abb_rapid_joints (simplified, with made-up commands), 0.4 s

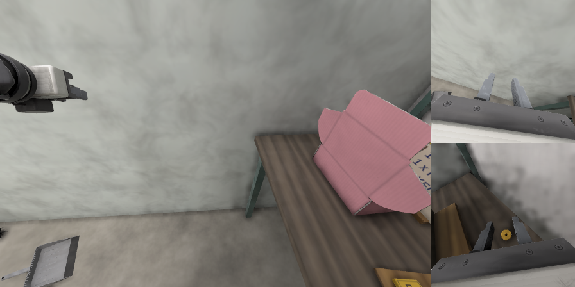R joints 7 44 71 55 -129 64 -57, 304 -794 70, 74 -36 -57, -43 -90 0, 40. L joints 113 80 -97 131 -125 73 65, 475 332 320, 80 14 -58, 17 -98 0, 36. Torso joints 369. Base. Head 0 42. Camera 124 0 489, 74 0 -67, 0 -100 0
T_ROB_R: MoveAbsJ [6.6,43.7,71.3,55.4,-129.3,64.3,-56.9], v10, fine, tool0;
T_ROB_R: g_MoveTo 39.9;
T_ROB_L: MoveAbsJ [113.4,80.0,-97.1,130.7,-125.2,73.2,65.1], v10, fine, tool0;
T_ROB_L: g_MoveTo 35.8;
Set_torso [369.5];
Set_base [0.0,0.0,0.0];
Set_head [-0.1,42.1];

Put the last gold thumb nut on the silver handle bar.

T_ROB_R: MoveAbsJ [6.4,42.7,70.9,53.5,-128.7,62.2,-58.9], v60, fine, tool0;
Set_base [0.1,0.0,0.0];
Set_head [-0.2,42.1];
